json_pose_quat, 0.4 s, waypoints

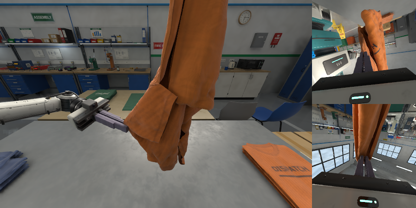R 418 -102 831, 48 87 12, -88 48 2, 6. L 429 98 342, -35 -92 -17, 92 -37 10, 3. Base. Head 0 27. Camera 162 0 560, 89 0 -45, 0 -100 0
{"right": {"position": [0.418, -0.102, 0.831], "rotation": [0.640, -0.331, 0.577, 0.386], "gripper": 0.006}, "left": {"position": [0.429, 0.098, 0.342], "rotation": [0.390, 0.653, 0.401, -0.511], "gripper": 0.003}, "base": [0.000, 0.000, 0.000], "head": [0.001, 0.470]}

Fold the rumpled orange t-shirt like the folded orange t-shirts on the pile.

{"right": {"position": [0.430, -0.141, 0.821], "rotation": [0.635, -0.312, 0.614, 0.348], "gripper": 0.007}, "left": {"position": [0.434, 0.138, 0.374], "rotation": [0.423, 0.679, 0.427, -0.421], "gripper": 0.000}}
